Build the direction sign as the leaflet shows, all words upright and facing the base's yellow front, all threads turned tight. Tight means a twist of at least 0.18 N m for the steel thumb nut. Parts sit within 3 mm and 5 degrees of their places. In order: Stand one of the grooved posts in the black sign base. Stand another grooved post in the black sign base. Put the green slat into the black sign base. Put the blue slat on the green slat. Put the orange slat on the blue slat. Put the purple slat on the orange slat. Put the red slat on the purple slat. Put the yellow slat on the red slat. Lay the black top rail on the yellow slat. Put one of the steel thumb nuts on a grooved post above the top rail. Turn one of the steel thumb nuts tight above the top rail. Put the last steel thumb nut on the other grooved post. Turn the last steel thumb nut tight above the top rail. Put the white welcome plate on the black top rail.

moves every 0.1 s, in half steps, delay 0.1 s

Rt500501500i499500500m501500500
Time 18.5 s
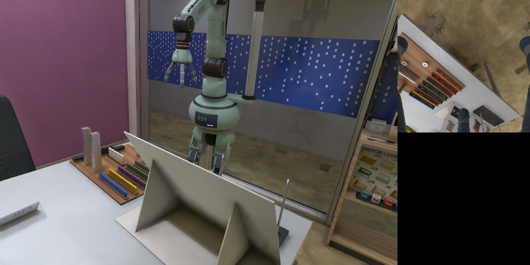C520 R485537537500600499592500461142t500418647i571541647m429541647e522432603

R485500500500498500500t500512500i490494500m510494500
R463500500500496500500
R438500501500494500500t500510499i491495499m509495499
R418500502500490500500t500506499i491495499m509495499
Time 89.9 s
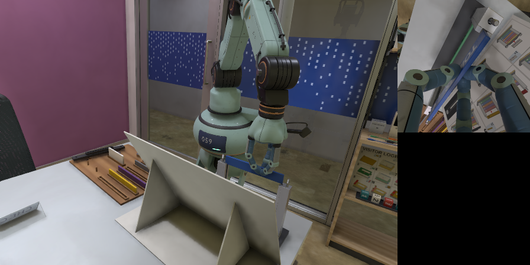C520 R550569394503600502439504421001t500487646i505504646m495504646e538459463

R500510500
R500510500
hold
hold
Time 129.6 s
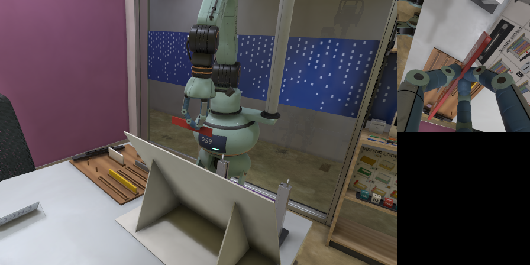C520 R510553427499600501437500423001t500488646i504505645m493505644e525439493

R584502429i482485485
R584502429
R584504429
R584504429499498498500
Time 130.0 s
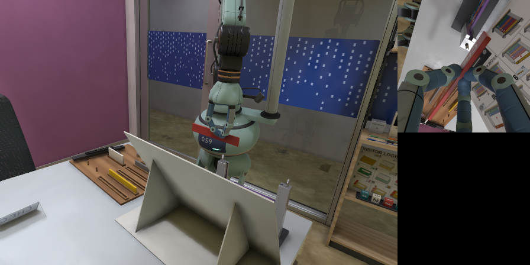C520 R528553412499600500437500422001t500488646i504505645m493505643e530444483

R582504429
R583510431
R574520438
R549534459
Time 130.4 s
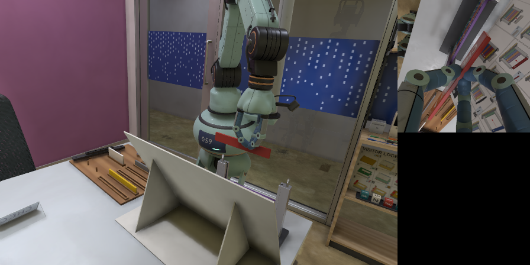C520 R546555397499600501438500422001t500488646i504505645m493505643e537452471

R520542482
R503528497498498499500
R498510501
hold
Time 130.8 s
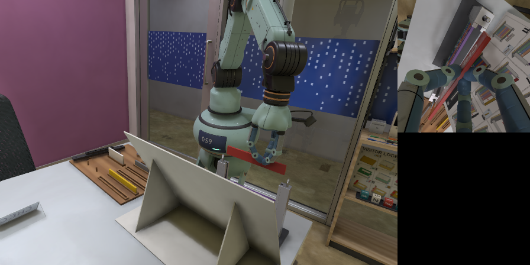C520 R550561393500600500438500421001t500488646i504505645m493505643e538455467

hold
R501510498501500498500
R502520499505500495500
R502524499505498495500
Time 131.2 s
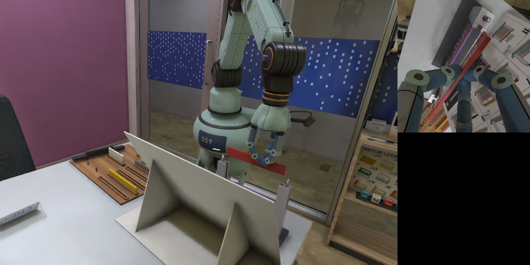C520 R550563393501600501439501421001t500488646i504505645m493505643e538456466

R502522499505498495500
R502512499
hold
hold
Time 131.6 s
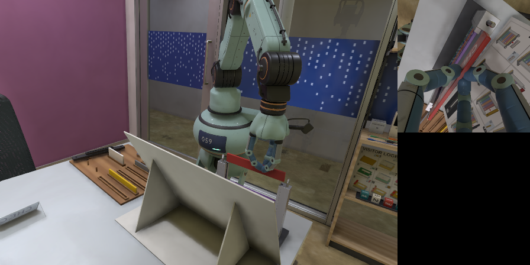C520 R551566393504600504439505421001t500488646i504505645m493505643e538458464

R498502501
R498504501498500501500t500519489
R499506502
R501506502
R499508502
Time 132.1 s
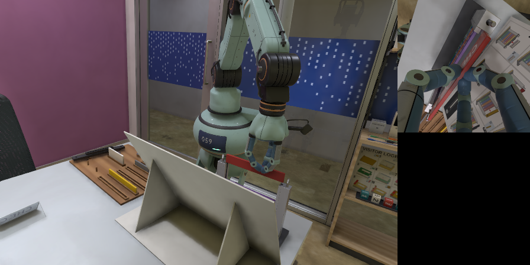C520 R551567393504600503439505421001t500488646i504505645m493505643e538458464

R498508501
R498508501
R500508500
R500510500
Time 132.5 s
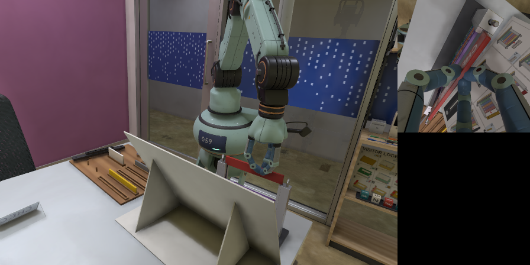C520 R550569394504600503439505421001t500488646i504505645m493505643e538459463

R500510500i483485486
hold
hold
hold
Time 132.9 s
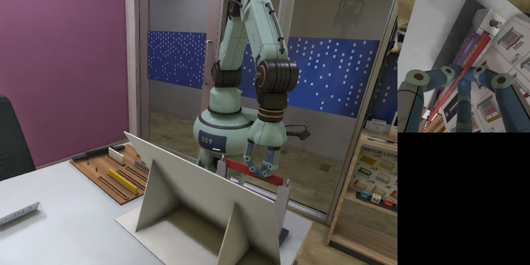C520 R550571393504600503439505421001t500488646i504505645m493505643e538459463

R500514500499500502500
R502530501497500505500
R502534501497500505500
R502530501497500505500
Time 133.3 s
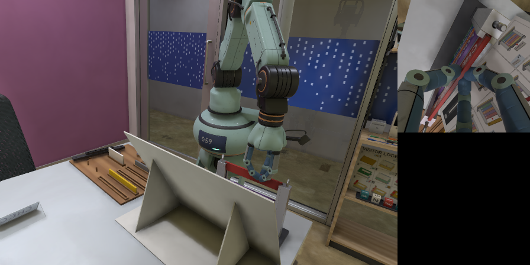C520 R550576394501600501439502421001t500488646i504505645m493505643e539461461

R500524500
R500520500
R500518500
R500516500
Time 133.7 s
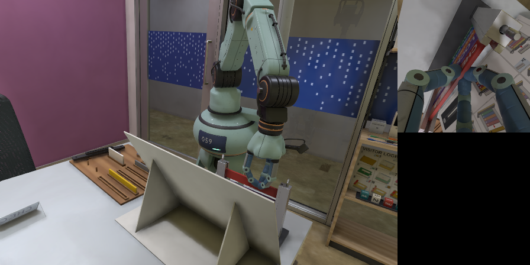C520 R551580394500600501439501421001t500488646i504505645m493505643e539463459

R500510500
hold
hold
Rt500510495i491492494m509494495
Rt500500499i499500500m501500500
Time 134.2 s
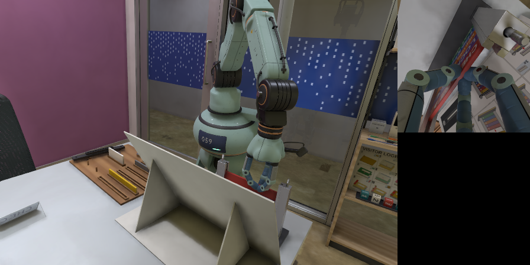C520 R551582394500600501439501421002t500488646i504505645m493505643e539464459

Rt500498500i502501500m498501500
Rt500496500i503502500m497502500
Rt500490500i512506500m491505501
Rt500490500i514506500
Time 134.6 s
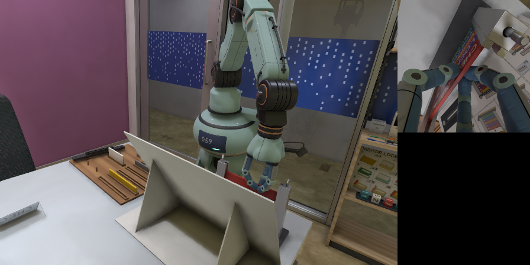C520 R550582394500600501439501421009t500484646i507507646m491507644e539464459

Rt500495501m492503502
Ri506502500
R500486500i502500501m497501501
R500464500
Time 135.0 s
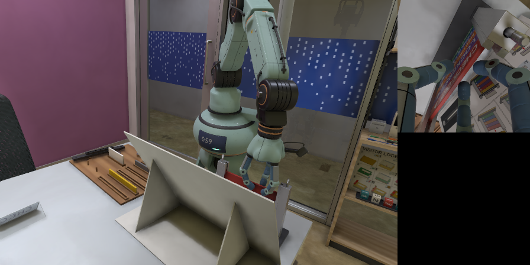C520 R551581394500600501439501421029t500477647i520512646m482511646e539463459

R500438500
R500420500
R500420500
R500438500
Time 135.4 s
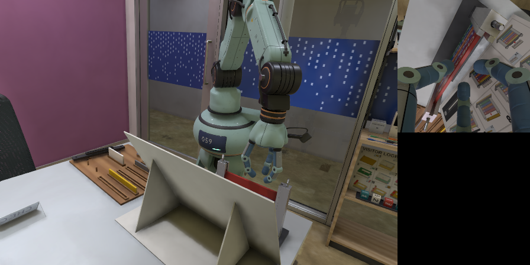C520 R551567393500600500439500421029t500477647i520512647m481511646e539456466

R490462503t500499500i501500500m498501501
R471484508
R447496517m499501500
R427502527
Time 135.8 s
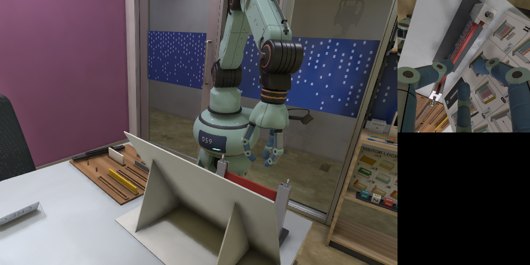C520 R546560395500600500439500421031t500477647i521511647m480512647e536453469

R413500531500502500500
R406500535
R404500535
R404500535501502502500
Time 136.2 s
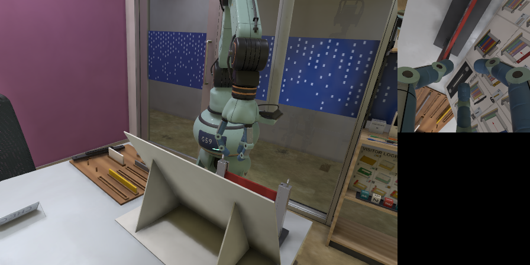C520 R527560402501600500438501421031t500476647i521512647m480512647e528449475

R405498533
R403500533
R404500535
R404500535
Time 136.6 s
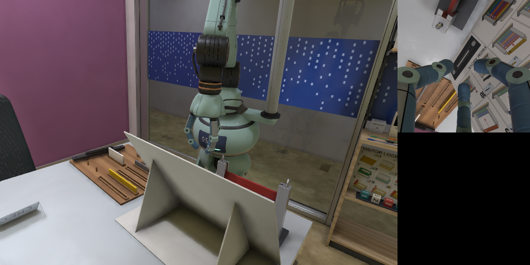C520 R506560409500600500438500422031t500476647i521512647m480512647e520447479

R404500535501502502500
R403500533
R403500533500502500500
R403500533
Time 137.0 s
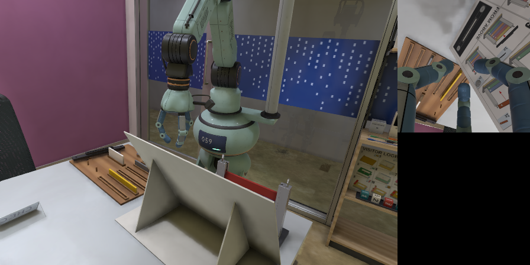C520 R485560417500600500437500422031t500476647i521512647m480512647e512447482

R403500533502502501500
R404500535
R406506535
R407516532
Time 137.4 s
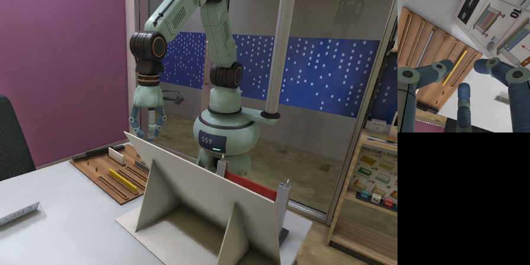C520 R464560425501600501436501423031t500476647i521512647m480512647e504450484

R419538529501502502500
R436564522
R459586516
R481596507498502501500
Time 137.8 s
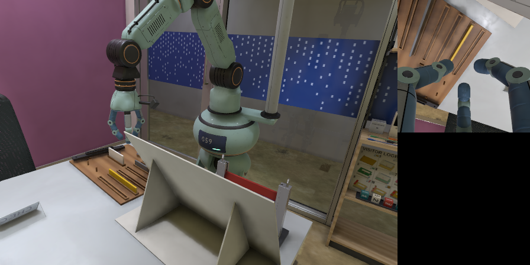C520 R448571431500600501436501424031t500476647i521512647m480512647e494457480

R495598504
R500594500501502502500
R502580499
R502558499
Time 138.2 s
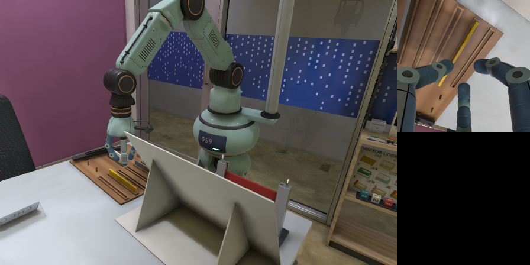C520 R447591431500600501435501424032t500476647i521512647m480512647e488468474

R502536501498500501500
hold
R500502500
hold
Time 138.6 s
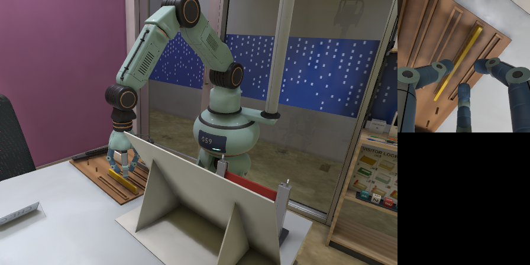C520 R447598431500600500434500424032t500476647i521512647m480512647e486470472

hold
R498518501t500504499i496498499m503498499
R499534502500502500500t500507497i491495496m507495497
R499540502t500503499i496498499m503498499
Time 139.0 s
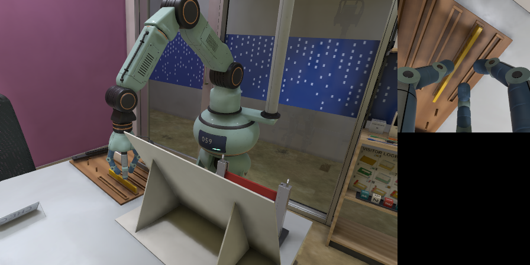C520 R447602432500600500434500425024t500480646i517510646m482510646e485473471

R500534500t500498501i502501501m499500501
R500532500
R500526500t500498501
R501516502
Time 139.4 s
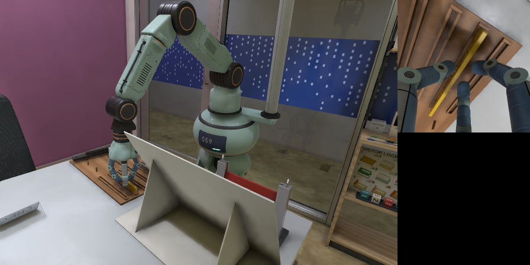C520 R446609432500600500434500425026t500478647i518510646m482510646e483477469

hold
hold
R500500500t500505500i496498500m504498500
hold
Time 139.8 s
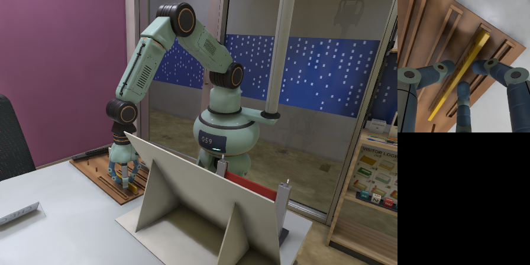C520 R446609432500600500434500425025t500480647i518510647m482510647e483478469

Rt500506500i495498500m504498500
Rt500505500i495498500m504498500
Rt500505500i496497500m504498500
Rt500505500i496497500m504498500
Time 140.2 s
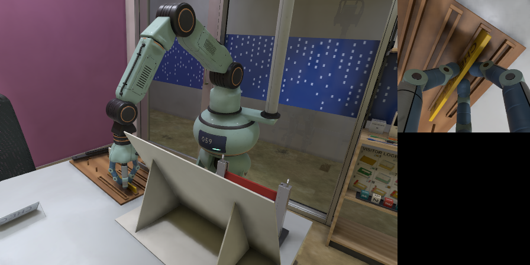C520 R446609432500600500434500425013t500486647i512507647m487508647e483478469

Rt500501500i495497500m504497500
Ri495497500m505497500
Rt500500499i494496499m505496499
Ri499499499m506496499
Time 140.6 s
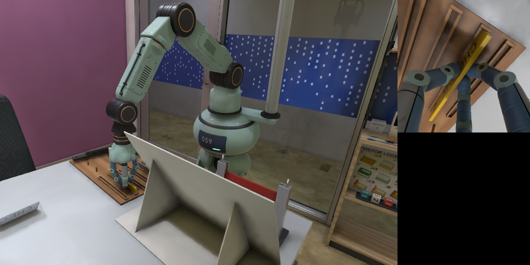C520 R446609432500600500434500425007t500486648i508505648m491506647e483477469

Rt500506497i495497497m504497497
Rt500514494i487492492m512493492
Rt500520489i479487484m519488485
Rt500521488i478485482m521486483
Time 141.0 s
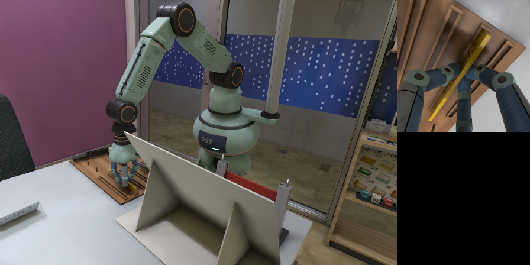C520 R446609432500600500434500425002t500488647i506505646m494505646e483478469

hold
Ri479486484m522486483
hold
Ri478486483
hold
R499498498
R499486498
R499470498
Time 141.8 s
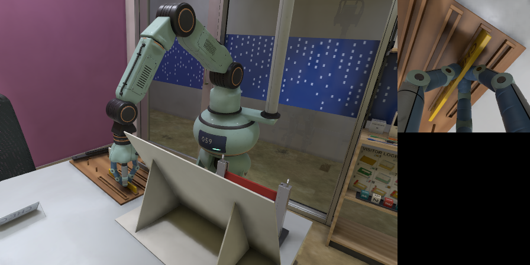C520 R446608432500600500434500425001t500488647i505504646m495504646e483477469

R500454500
R501444502
R500424500
R499406498500498500500
